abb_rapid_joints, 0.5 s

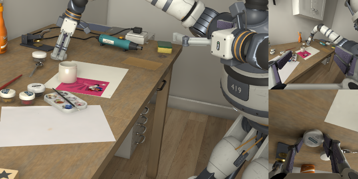R joints 150 28 -54 69 53 -51 -58, 425 -636 23, 28 -12 -95, 39 92 0, 63. L joints 147 75 72 127 0 -39 109, 337 76 282, 2 -100 -7, -99 -3 10, 120. Torso joints 349. Camera 919 773 478, -48 -79 -37, -87 49 10
T_ROB_R: MoveAbsJ [150.5,27.9,-54.3,68.6,53.3,-51.1,-58.0], vmax, fine, tool0;
T_ROB_R: g_MoveTo 63.1;
T_ROB_L: MoveAbsJ [147.1,75.3,72.4,126.6,0.4,-39.2,109.3], vmax, fine, tool0;
T_ROB_L: g_MoveTo 120.0;
Set_torso [349.2];

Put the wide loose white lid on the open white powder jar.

T_ROB_R: MoveAbsJ [157.3,18.8,-58.4,77.4,54.3,-53.0,-58.1], vmax, fine, tool0;
T_ROB_R: g_MoveTo 55.3;
T_ROB_L: MoveAbsJ [147.3,75.4,72.5,126.6,0.3,-39.2,109.5], vmax, fine, tool0;
Set_torso [348.3];
